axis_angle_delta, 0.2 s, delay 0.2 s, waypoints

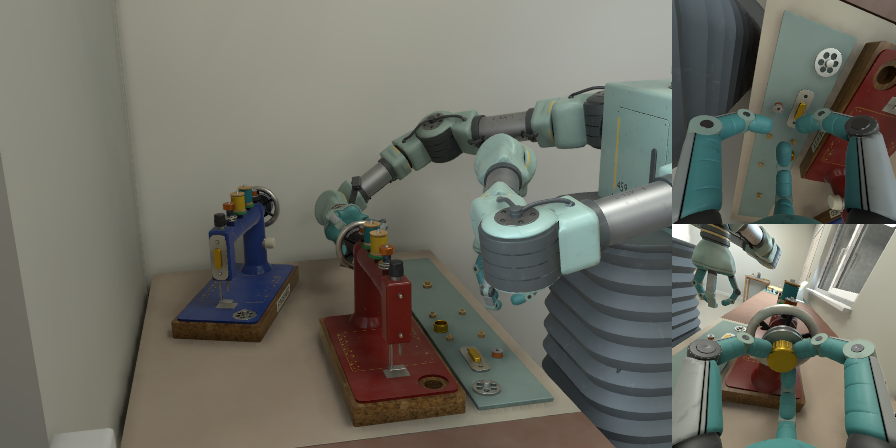R 537 -211 167, -6 100 1, 97 6 -25, 26, tips 0 -23 132, 17 10 132, -14 14 132. L 329 11 115, 0 1 -100, 64 76 0, 29, tips 0 22 133, 19 -11 133, -19 -11 133. Base. Camera 711 1111 600, -10 -95 -29, -99 11 -3

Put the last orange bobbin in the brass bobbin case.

right position: 0.0 0.0 0.0; rotation: -0.19 0.98 0.07 0.9; gripper: 1.1; thumb: 0.0 1.3 -0.7; index: -2.3 -0.2 -1.5; middle: 1.0 -2.5 -1.6
left position: -0.3 -2.4 -8.7; rotation: -0.06 -0.04 1.00 5.2; gripper: 3.0; thumb: 0.0 0.1 -0.1; index: 0.0 0.0 0.0; middle: 0.0 0.0 0.0
base: 0.0 0.0 0.0
